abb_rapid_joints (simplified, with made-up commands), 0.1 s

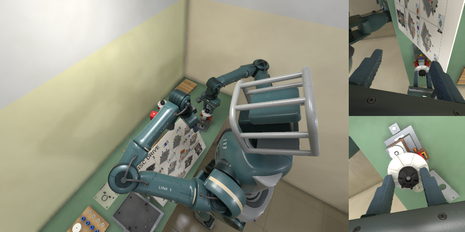R joints 99 59 -94 130 -84 90 169, 343 -208 158, 0 0 -100, 99 -15 0, 40. L joints 115 35 -77 117 -54 88 -16, 299 45 333, -7 -28 -96, 97 -25 0, 72. Torso joints 361. Base. Camera 66 405 958, 40 -44 -80, -75 -66 -1
T_ROB_R: MoveAbsJ [99.2,59.0,-93.6,129.7,-83.5,90.1,169.1], v10, fine, tool0;
T_ROB_R: g_MoveTo 39.8;
T_ROB_L: MoveAbsJ [114.6,35.2,-76.6,117.2,-54.0,87.7,-15.6], v10, fine, tool0;
T_ROB_L: g_MoveTo 72.1;
Set_torso [360.6];
Set_base [0.0,0.0,0.0];

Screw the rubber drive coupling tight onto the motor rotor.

T_ROB_R: MoveAbsJ [101.4,58.9,-91.5,129.4,-80.1,92.5,168.7], v100, fine, tool0;
T_ROB_R: g_MoveTo 40.4;
T_ROB_L: MoveAbsJ [114.6,35.2,-76.6,117.3,-54.0,87.6,-15.6], v10, fine, tool0;
